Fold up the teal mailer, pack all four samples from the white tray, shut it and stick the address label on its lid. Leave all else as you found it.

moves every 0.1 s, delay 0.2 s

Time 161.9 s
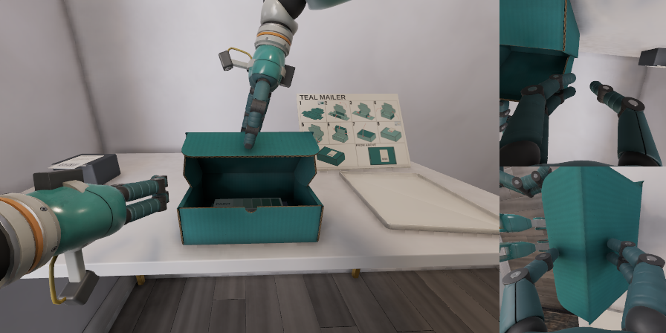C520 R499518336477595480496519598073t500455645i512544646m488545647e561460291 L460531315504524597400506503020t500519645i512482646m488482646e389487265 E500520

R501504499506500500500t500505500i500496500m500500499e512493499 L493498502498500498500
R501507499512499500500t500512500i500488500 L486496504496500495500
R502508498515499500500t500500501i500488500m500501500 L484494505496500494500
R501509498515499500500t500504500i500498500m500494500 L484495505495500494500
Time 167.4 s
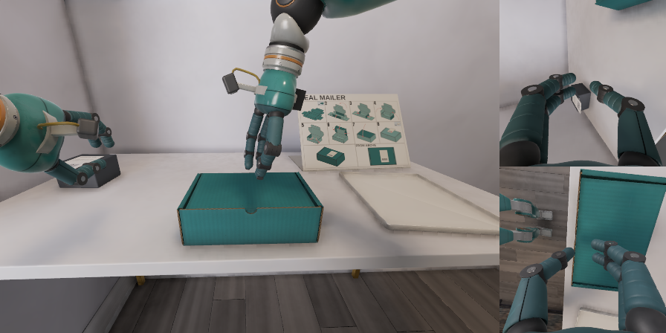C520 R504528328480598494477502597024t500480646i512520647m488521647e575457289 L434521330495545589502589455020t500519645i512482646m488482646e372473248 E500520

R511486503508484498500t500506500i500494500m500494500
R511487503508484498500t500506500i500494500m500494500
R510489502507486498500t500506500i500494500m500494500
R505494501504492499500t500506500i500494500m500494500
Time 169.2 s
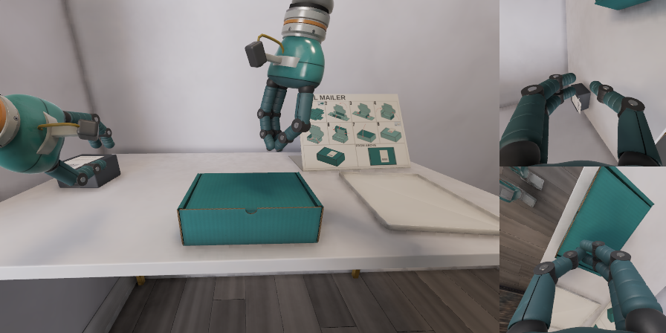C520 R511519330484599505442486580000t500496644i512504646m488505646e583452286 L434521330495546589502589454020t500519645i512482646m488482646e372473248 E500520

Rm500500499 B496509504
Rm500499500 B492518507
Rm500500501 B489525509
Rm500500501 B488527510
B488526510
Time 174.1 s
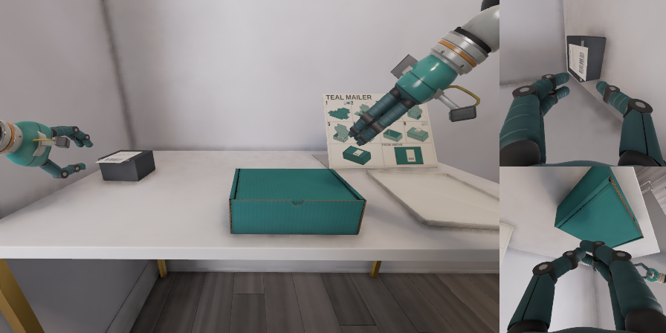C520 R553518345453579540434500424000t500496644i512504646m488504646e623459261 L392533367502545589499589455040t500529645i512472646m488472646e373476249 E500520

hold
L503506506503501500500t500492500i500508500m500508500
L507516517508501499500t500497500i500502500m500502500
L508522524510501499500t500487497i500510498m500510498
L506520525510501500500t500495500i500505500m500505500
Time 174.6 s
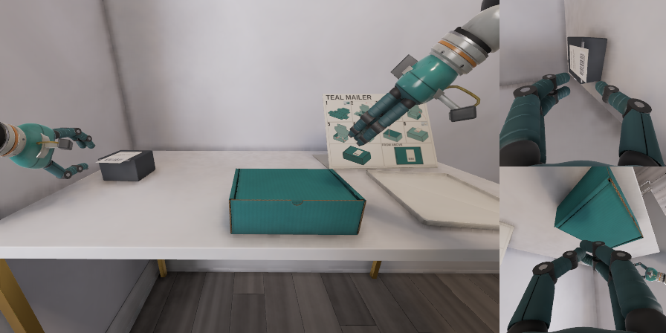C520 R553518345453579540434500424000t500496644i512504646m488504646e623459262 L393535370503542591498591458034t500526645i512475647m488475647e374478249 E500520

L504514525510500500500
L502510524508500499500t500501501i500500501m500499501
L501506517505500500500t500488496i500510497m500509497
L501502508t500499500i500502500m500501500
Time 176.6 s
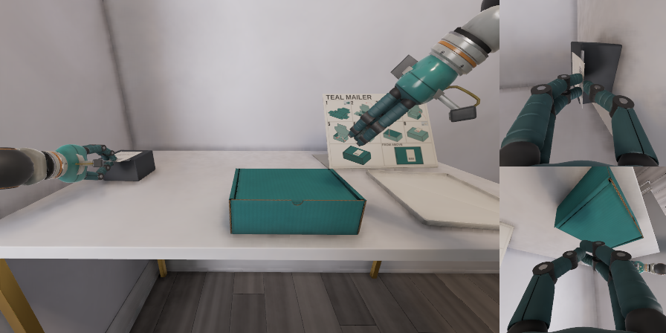C520 R553519345453579540434500425000t500496644i512504646m488504646e623459261 L395543384504526596499596474000t500507645i512492646m488493646e389506256 E500520

L499476484491500500500
L497469485491499500500m500506498
L497465487493499500500
L498459489e490449495
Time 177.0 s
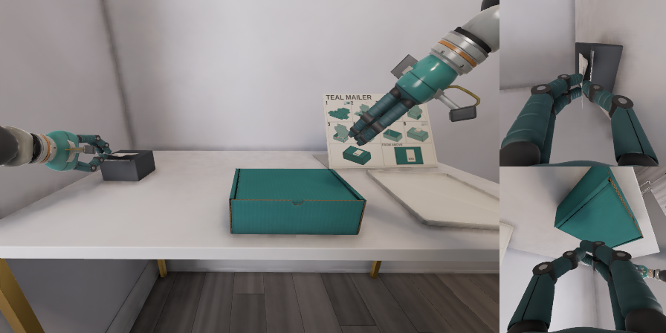C520 R553518345453579540434500424000t500496644i512504646m488504646e623459262 L395535379504535594499594465000t500506645i512493646m488493646e381492255 E500520

L499454491500500500500
L499463494502500500500
L500485497
hold
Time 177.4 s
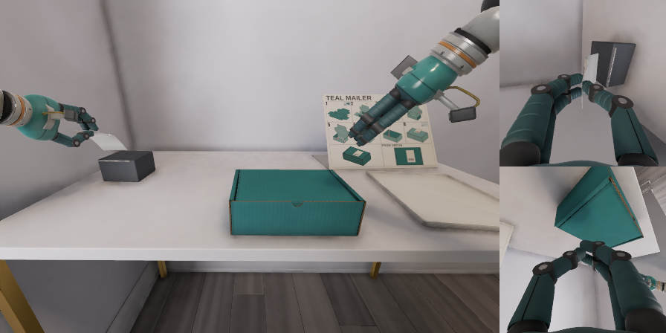C520 R553519345453579540434500425000t500496644i512504646m488504646e622460261 L394517374503538593499593462000t500506645i512493646m488493646e375471252 E500520

hold
hold
hold
hold
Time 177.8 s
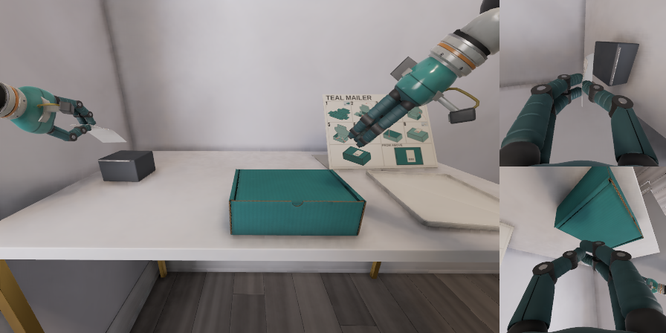C520 R553519345453579540434500425000t500496644i512504646m488504646e622460261 L394515374503537593499593463000t500506645i512493646m488493646e375468251 E500520

L501500500
hold
L500499500
hold
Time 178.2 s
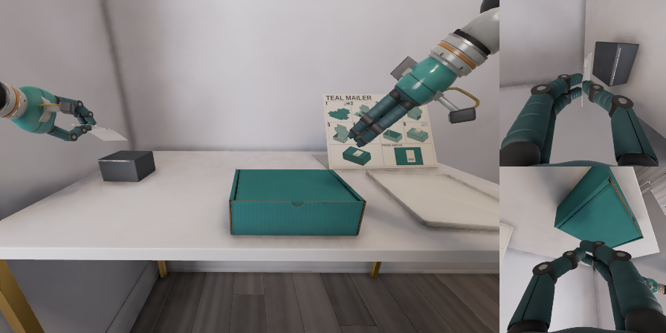C520 R553519345453579540434500425000t500496644i512504646m488504646e622460261 L395515374503537593499593463000t500506645i512493646m488493646e375468251 E500520

hold
L521502493
L543503487
R500500500 L551504484501499500500
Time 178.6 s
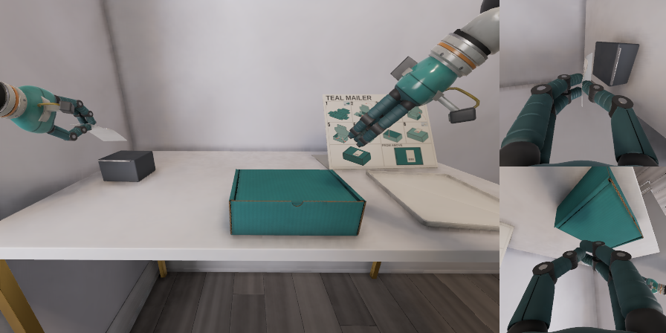C520 R553519345454579540434500425000t500496644i512504646m488504646e622460261 L395515374503537593499593463000t500506645i512493646m488493646e375468251 E500520

L551503484e505506508
L550504484e508505512
L550503485e511507514
R500499501 L550501485501499500500e513509515
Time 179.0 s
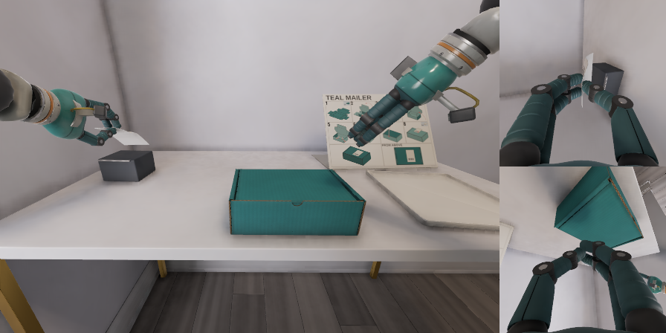C520 R552519345453579540434500424000t500496644i512504646m488504646e622459262 L417516367503536593499593464000t500506645i512493646m488493646e376471253 E500520

L550502484e516511518
L550505484e519513520
L550504485e522513521
L550502485500499500500e526513521
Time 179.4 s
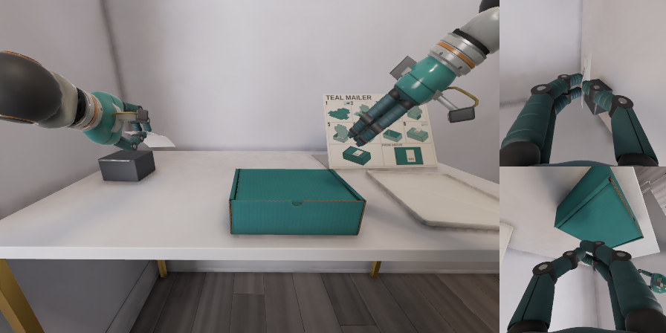C520 R552519345454579540434500425000t500496644i512504646m488504646e622459262 L439518360502536593499593464000t500506645i512493646m488493646e381474260 E500520

L550504484500499500500e529515522
R499501500 L550503484501499500500e532514522
L550505484e535515521
L550502485e538514519
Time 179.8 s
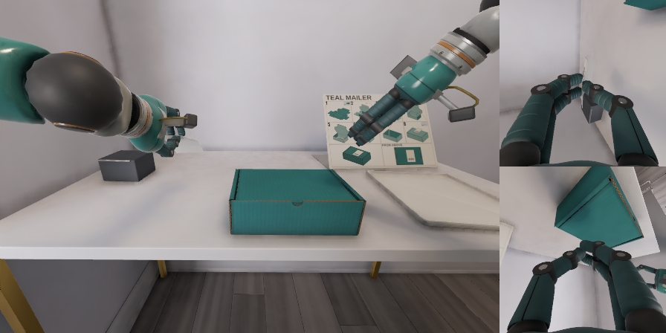C520 R552519345454579540434500425000t500496644i512504646m488504646e622459262 L461519354501536593500593464000t500506645i512493646m488493646e392480269 E500520

L550504484e541514518
L550504484501499500500e544513516
L550503484e546513513
L550503484e547511510
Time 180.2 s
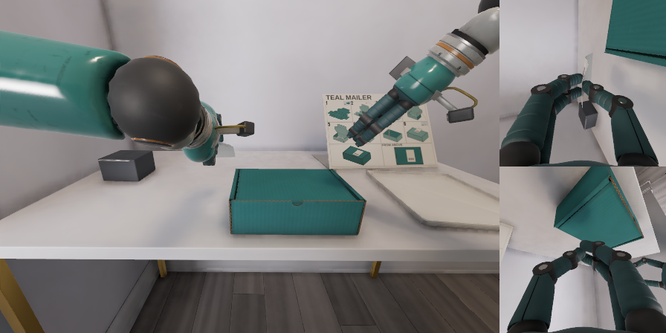C520 R552519345454579540434500425000t500496644i512504646m488504646e622460262 L483521347500535594500594465000t500506645i512493646m488493646e408487278 E500520

L550504484e549511508
R500500501 L550503485500499500500e550509505
L550503484e551508501
L550502484501500500500e551507497
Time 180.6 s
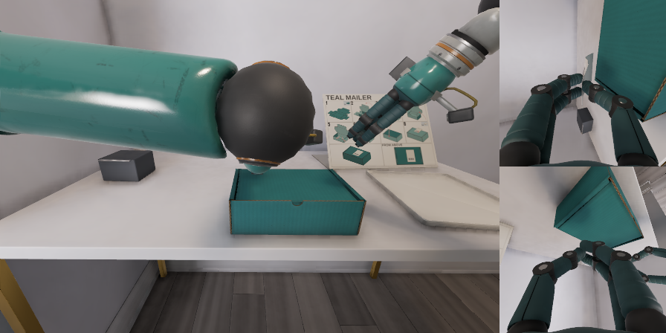C520 R552519345454579540434500425000t500496644i512504646m488504646e622460262 L505522341499535594500594465000t500506645i512493646m488493646e429492284 E500520

R498502502500499500500 L546505485501500500500e547507494
R489511510500498500500 L528515492e530509494
R479518520500498500500 L509524500e511512494
R473523525500497500500 L499528505499500499500e502513495
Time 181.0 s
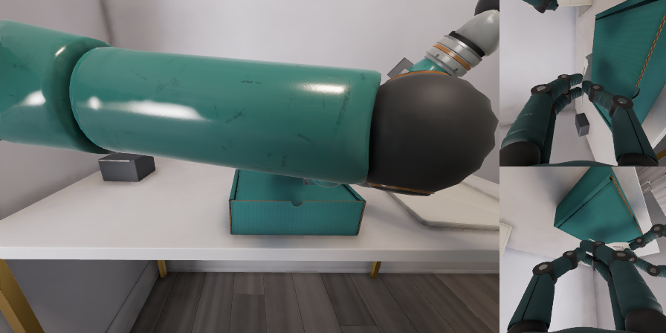C520 R551520346453579540435500424000t500496644i512504646m488504646e622460262 L526524335498534594501594466000t500506645i512493646m488493646e451495283 E500520

R473522525500497500500 L499525505497500499500
R475523524500497500500 L500517502492500500500
R477520522 L500507500488500500500
R485512514501499500500 L500502501491501500500
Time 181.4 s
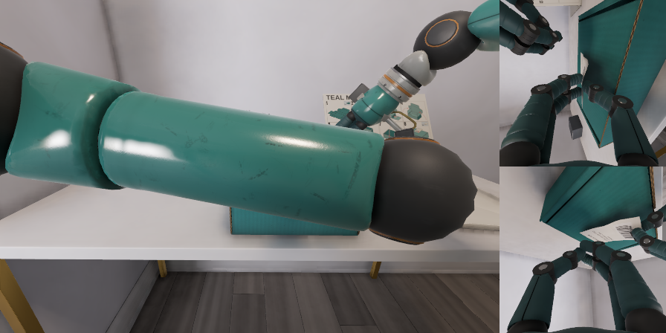C520 R540530356451579537439499421000t500496644i512504646m488504646e612467273 L527536336498537593501593463000t500506645i512493646m488493646e454500281 E500520

hold
L500500500499500500500
R501500499500500500500
hold
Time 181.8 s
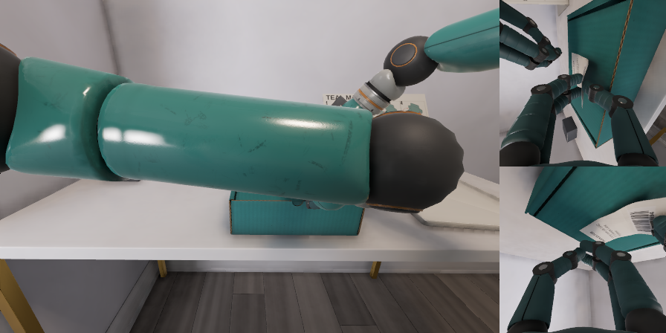C520 R535534361451579537440500420000t500496644i512504646m488504646e604472278 L527537336498547588501588453000t500506645i512493646m488493646e453500281 E500520

R497503500
R487513498
R478524497
R483525498e489508506
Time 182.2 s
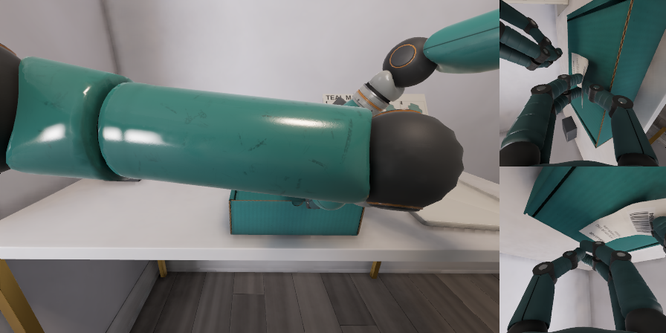C520 R534535361451579537440500420000t500496644i512504646m488504646e603473278 L527537336498547588501588453000t500506645i512493646m488493646e453500281 E500520

R494518500e494505503
R501513499e498505501
R502513499i500502502e499506501
Re499505501
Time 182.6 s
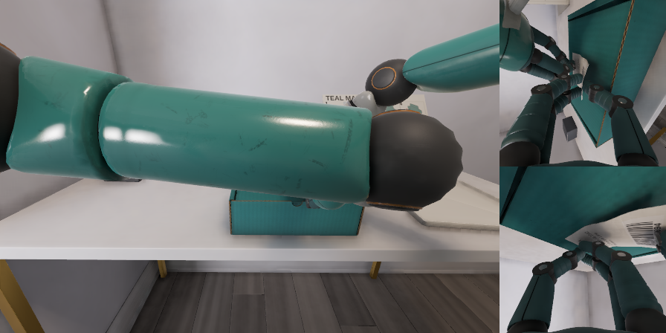C520 R528541360450578538440500420000t500495644i512502644m488504646e600476281 L527537337498547588501588453000t500506645i512493646m488493646e453500281 E500520

R503512500i500503503
hold
Rt500500499i500504503
Lt500494497i500504498m500504498
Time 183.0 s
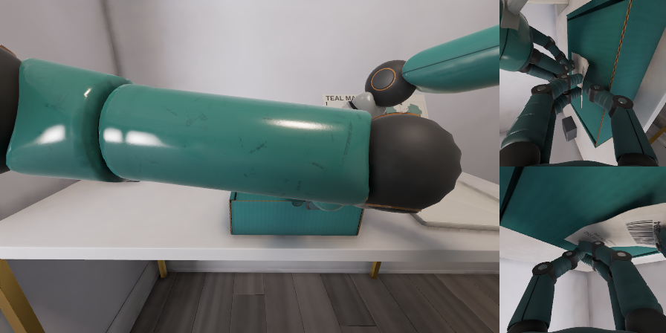C520 R528541360450578537440500420000t500495644i512502643m488504646e600476281 L527537337498547588501588453000t500506645i512493646m488493646e453500281 E500520

Rt500499500 L500498500t500498499i500502499m500501499
Lt500501500i500499500m500499500
Lt500502500i500498500m500498500
Lt500503500i500496500m500497500
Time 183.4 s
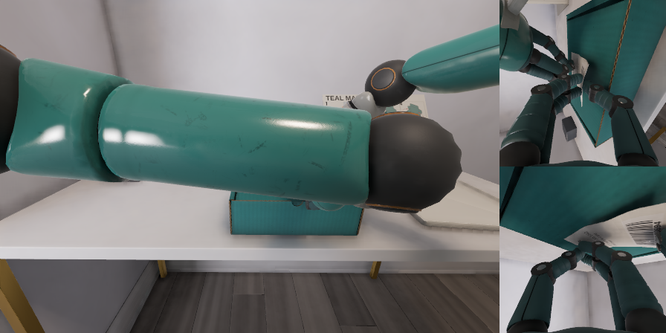C520 R528541360450578537440500420000t500495643i512502643m488503646e600476281 L526537336498547588501588453000t500507645i512493646m488492646e453500281 E500520

Lt500504500i500495500m500495500
Lt500509499i500493500m500493500
Lt500509499
Rt500499500i500505503 Lt500507498
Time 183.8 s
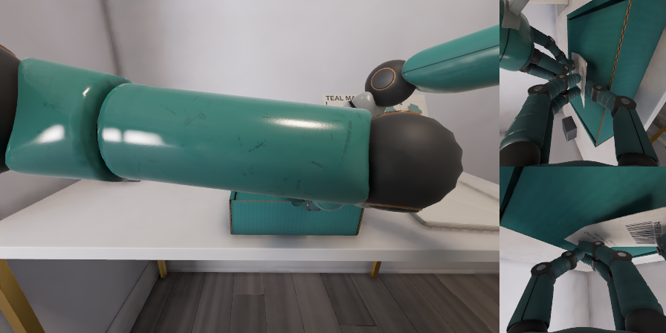C520 R528541360450578537440500420000t500494644i512502643m488503646e600476281 L526537336498547588501588453006t500512646i512489646m488489646e453500281 E500520

Lt500504499
hold
Lt500501500
hold
hold
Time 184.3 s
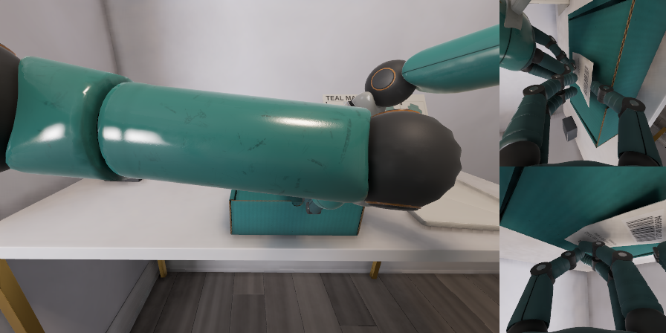C520 R528541360450578537440500420000t500494643i512502643m488503646e600476281 L526537337498547588501588453018t500520645i512484646m488484646e453500281 E500520

L501500498t500499500
L500499494
L500498490t500498500
L501498487
L501497484t500496499
L494495486499502501500t500498500e491496503
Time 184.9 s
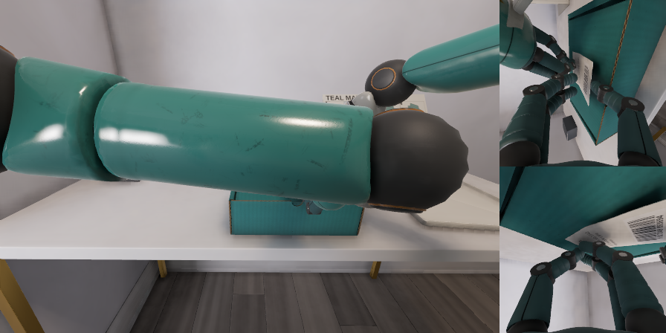C520 R528541360450578537440500420000t500494643i512503643m488503646e600476281 L526536335498546589501589454019t500520646i512484646m488484646e453500281 E500520

L487494488499505501500
L474490491498510500500
L462488494497515500500
L455486498497517501500e427478501
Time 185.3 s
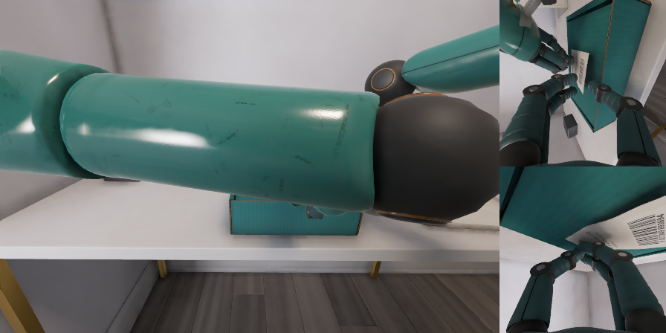C520 R528541360450578538440500420000t500494643i512502643m488503646e599476281 L524534328501547588499588453016t500517645i512484646m488484646e448499282 E500520

L453484500497517501500e425471495
L452483504496516501500e426467487
L452483507496515501500e430465479
L452481509496515501500e435461472
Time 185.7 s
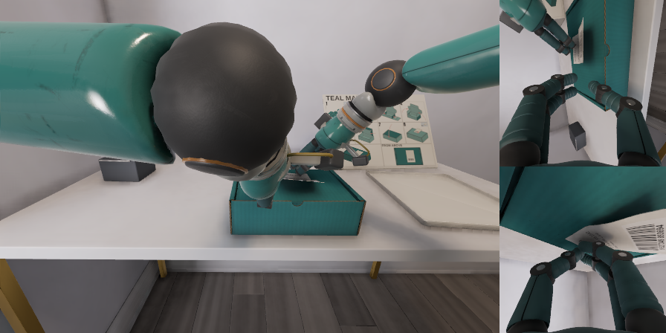C520 R528541360450578538440500420000t500494643i512502643m488503646e600476281 L506527326522550584487586451015t500517645i512484646m488484646e419491282 E500520

L456482508496514501500e445462469
L473489505e469476479
L491497503499502500500
hold
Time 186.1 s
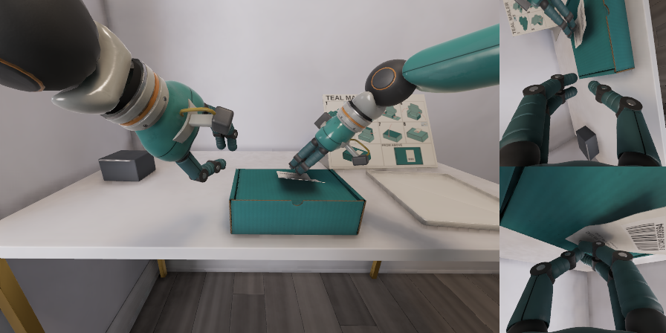C520 R528541360450578538440500420000t500494643i512502643m488503646e600475281 L486519328538555574474583451015t500517645i512484646m488484646e391475270 E500520

hold
hold
hold
L500501502
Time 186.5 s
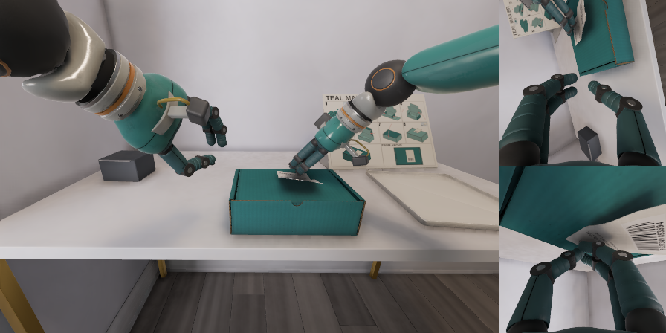C520 R528541360450578538440500420000t500494643i512502643m488503646e600476281 L484519328540556573473583451015t500517645i512484646m488484646e389473268 E500520

L500502503
hold
hold
hold
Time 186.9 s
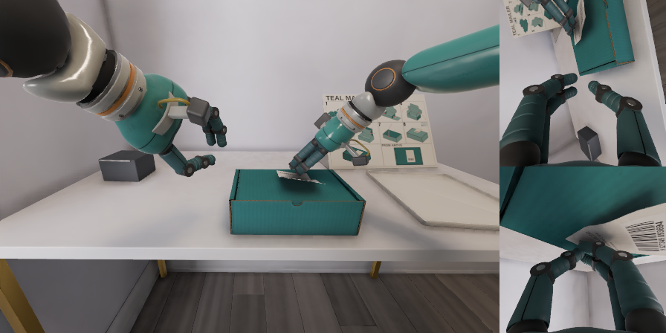C520 R528541360450578538440500420000t500494643i512502643m488503646e600476281 L484519328540556573473583451015t500517645i512484646m488484646e389473268 E500520

R501506499
R498501499
R496496499499500499500
R495493497
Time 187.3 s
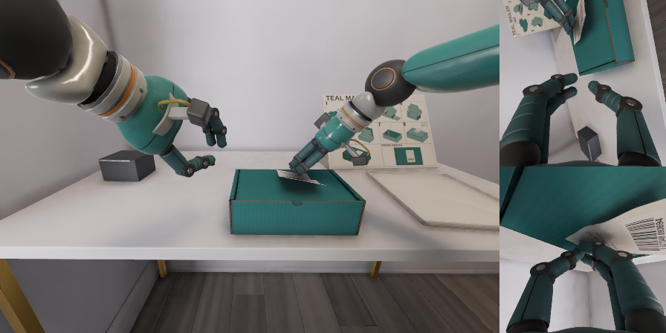C520 R528541360450578537440500420000t500494643i512502643m488503646e600475281 L484519328540556573473583451015t500517645i512484646m488484646e389473268 E500520

R497497492
R500505488t500505498i500496499m500496499
R501510490t500516491i500486494m500488494
R501510495t500519488i500483492m500485492
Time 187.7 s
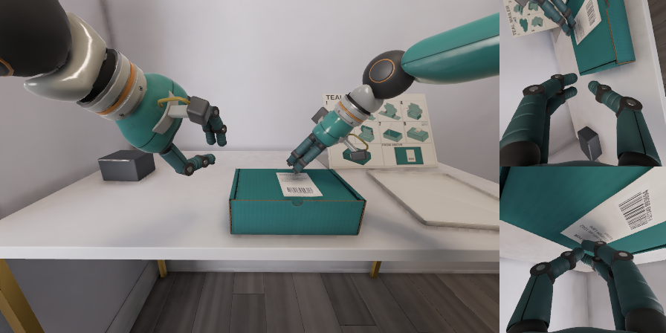C520 R526539358451579537440500420000t500494644i512506646m488503646e600473281 L484518328540556573473583451015t500517645i512484646m488484646e389473268 E500520

R501508498t500511493i500490495m500491495
R501508497t500503498i500496499m500497498
R502507490t500496502i500502502m500502501
R503506481t500496501i500504502m500503501
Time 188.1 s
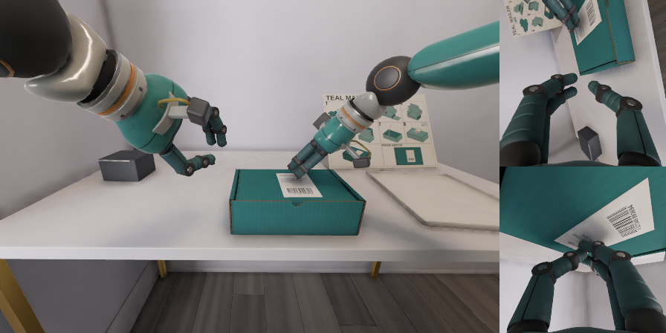C520 R526541356450578537440500420000t500498641i512502644m488501645e602474280 L484519328540556573473583451015t500517645i512484646m488484646e389473268 E500520

R503506477
R502505476
R501503477e510492493
R501500479
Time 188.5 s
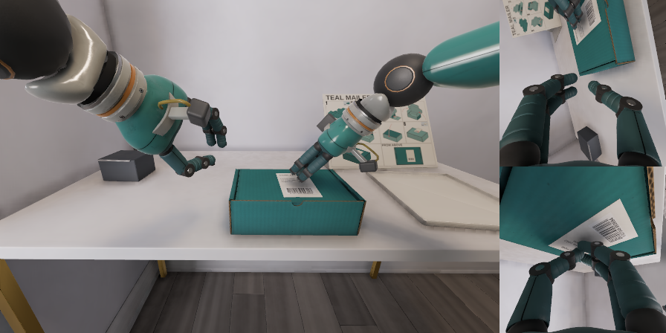C520 R527541349450578537440500420000t500493643i512501644m488503646e605472277 L484519328540556573473583451015t500517645i512484646m488484646e389473268 E500520

R501490485
R500481492m500499500
R500485497t500511496i500492497m500491496
Rt500522488i500483491m500483491
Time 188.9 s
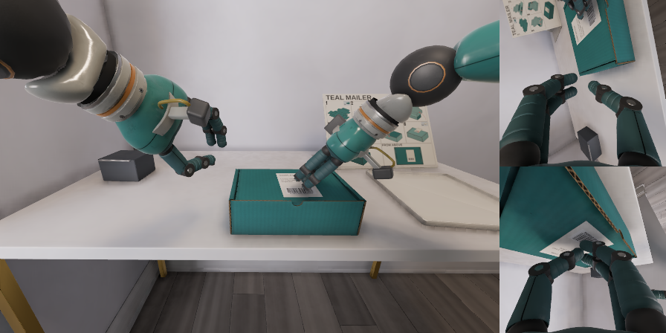C520 R527540341451579537440500420000t500493643i512504646m488504646e610468274 L484519328540556573473583451015t500517645i512484646m488484646e389473267 E500520

Rt500526484i500479488m500480488
Rt500518488i500485491m500485491
R500502500t500510494i500491495m500491495
R500512498t500503498i500497498m500496498
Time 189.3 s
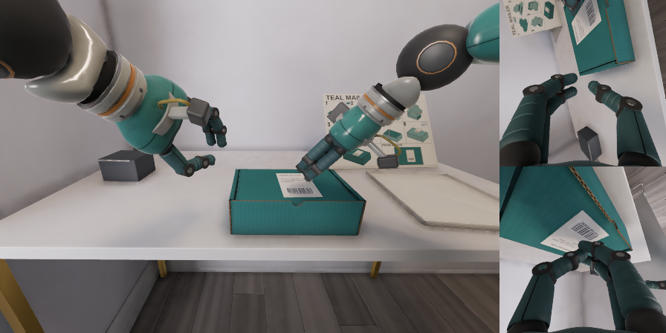C520 R527536340451579537440500420000t500500641i512501644m488501644e611466273 L484519328540556573473583451015t500517645i512484646m488484646e389473267 E500520

R500521496t500497501i500501501m500501501
R500520497t500494503i500504502m500504502
R500512499t500494502
R501509499500501499500
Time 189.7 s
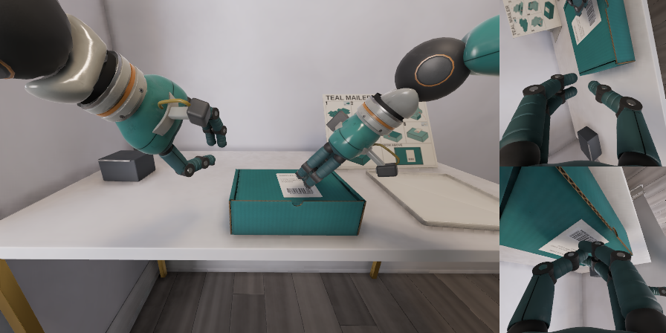C520 R527540339450579536440500420000t500499641i512502645m488502645e611469274 L484519328540556573473583451015t500517645i512484646m488484646e389473267 E500520

Ri500504502
hold
Ri500505503
R502508500t500497501
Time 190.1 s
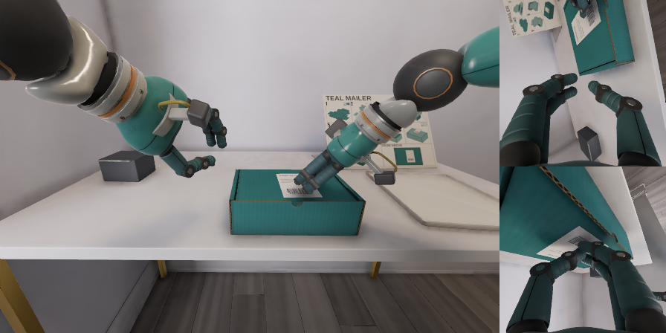C520 R527542339451578538440500420000t500496641i512501644m488504646e610470274 L484519328540556573473583451015t500517645i512484646m488484646e389473268 E500520

Rt500496501i500506503
R502507500 Lt500505500i500495500m500495500
R502501500t500490503i500513505m500506501 Lt500512500i500488500m500488500
R503493500t500478503i500524505m500516501
R506485497t500473502i500528503m500522500
R510479494t500480501i500523501m500519500e509484491
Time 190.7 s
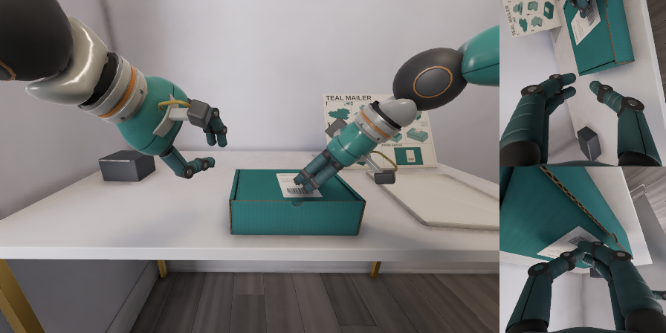C520 R527541339451579537440500420000t500492642i512502644m488506647e610469274 L484519328540556573473583451024t500521646i512480646m488480646e389473268 E500520

R517481490t500490500i500512499
R523483488t500498501i500504500m500505500
R526486486499501499500t500501501
R526485486499501499500t500502501i500499500
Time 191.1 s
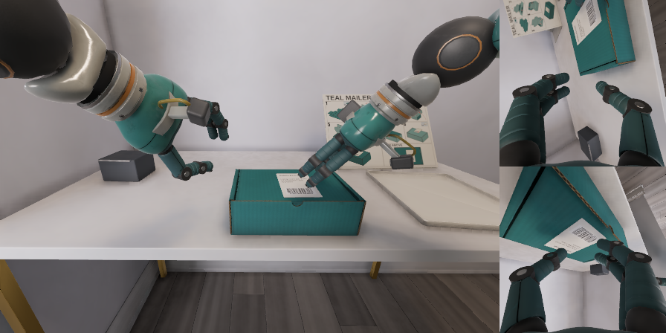C520 R532534337451579538440501420044t500467644i512530648m488527647e615464270 L484519328540556573473583451039t500529645i512472646m488473646e389473267 E500520

R526484486t500502500
R526485485499500499500t500502500i500499499
R526485486499501499500i500499499
R526485486
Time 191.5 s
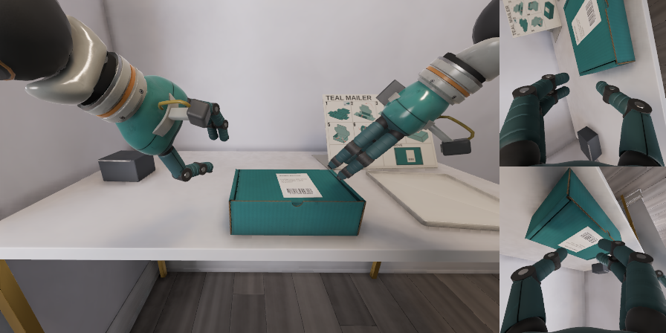C520 R543527331453580538439501421044t500468645i512530647m488528647e623459260 L484519328540556573473583451039t500529645i512472646m488472646e389473267 E500520

R526485486499501500500t500501500i500499500
R525486487
R515491492499500499500t500501500i500499500
hold
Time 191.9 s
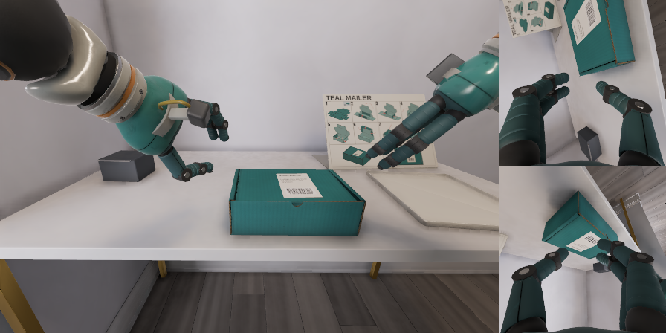C520 R555520325454580538437500422042t500470645i512529647m488528647e630455249 L484519328540556573473583451039t500529645i512472646m488472646e389473267 E500520

hold
hold
hold
hold
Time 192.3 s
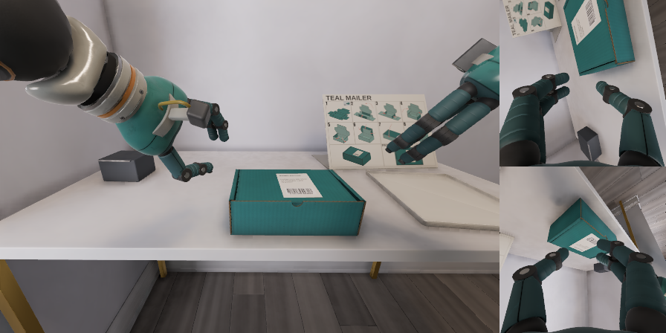C520 R559518323455581537437500422041t500470645i512529647m488528647e632453246 L484519328540556573473583451039t500529645i512472646m488472646e389473267 E500520

L501500499
L501499498
L500499499
hold
hold
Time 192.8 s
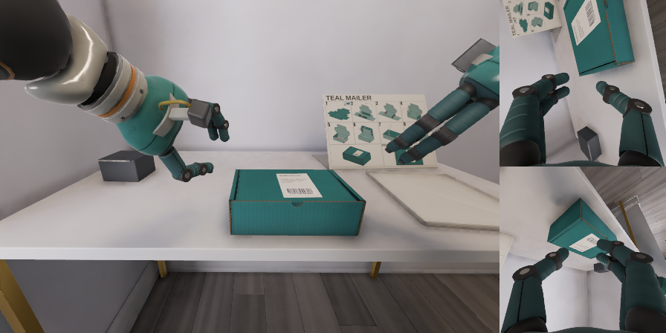C520 R559518323455581537437500422041t500470645i512528647m488528647e632453246 L484519328540556573473583451039t500529645i512472646m488472646e389473267 E500520

hold
hold
hold
hold
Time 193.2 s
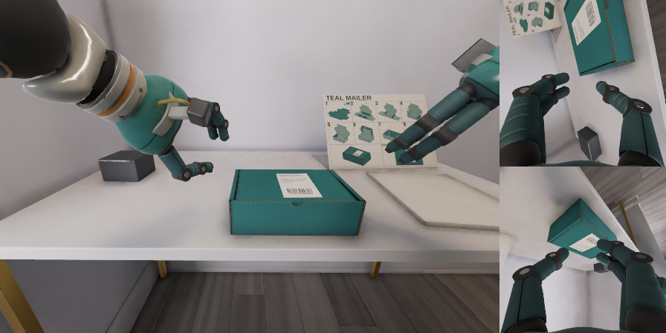C520 R559518323455581537437500422041t500470645i512528647m488528647e632453246 L484519328540556573473583451039t500529645i512472646m488472646e389473267 E500520

hold
hold
hold
hold
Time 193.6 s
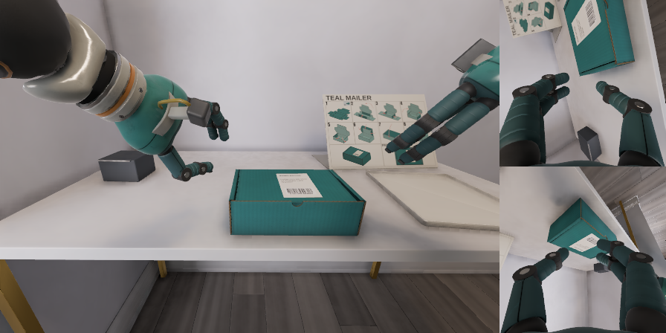C520 R559518323455581537437500422041t500470645i512528647m488528647e632453246 L484519328540556573473583451039t500529645i512472646m488472646e389473267 E500520

done
